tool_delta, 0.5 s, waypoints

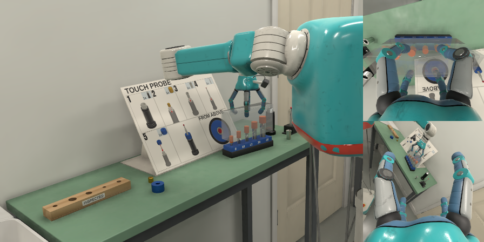R 723 184 1375, -98 17 10, 13 14 98, 126, tips 0 -73 123, 72 0 123, 0 72 123, -72 0 123. L 208 349 1395, 0 100 0, -20 0 -98, 70, tips 0 43 123, 42 0 123, 0 -40 123, -40 0 123. Base. Camera 493, -1 26 97, 100 6 0

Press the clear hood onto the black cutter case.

R500500500500500500500 L500500512500500500485t500471490i458498483m498542481r541498482 B500500500
